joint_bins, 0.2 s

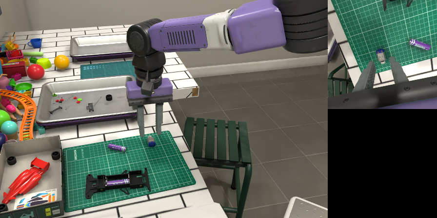R joints -79 75 105 83 -77 -73 37, 744 345 39, 0 0 -100, 71 71 0, 34. Torso joints 432. Camera 348 910 542, 45 -72 -53, -85 -53 0

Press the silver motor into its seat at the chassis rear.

128 124 130 124 131 131 130 79 128
